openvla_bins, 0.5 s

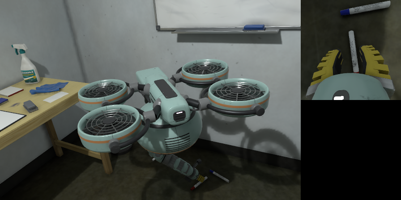R 307 496 1669, 57 48 66, 63 27 -73, 38. Camera 1273, -13 -89 -44

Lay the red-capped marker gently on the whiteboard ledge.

129 137 132 128 128 128 108
